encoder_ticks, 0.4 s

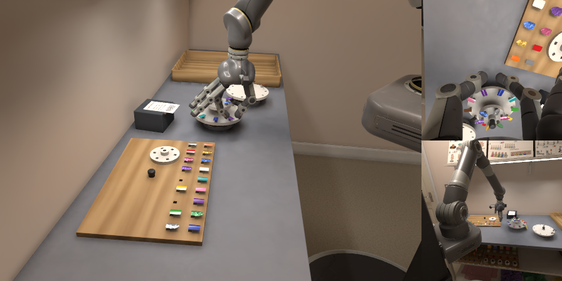R joints -33 35 -16 111 9 39 -62, 545 176 132, 3 3 -100, 56 83 4, 15, tips 0 -20 176, 30 125 157, 0 18 178, -30 124 157. Torso joints 777. Base. Camera -113 880 580, 63 -59 -50, -67 -74 2
1678,2451,1866,3313,2148,2496,1337,15,0,-20,176,30,125,157,0,18,178,-30,124,157,777,0,0,2048

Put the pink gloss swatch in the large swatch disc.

1522,2469,1864,3329,2189,2443,1542,16,0,-20,176,30,125,157,0,18,178,-30,125,157,777,0,0,2048
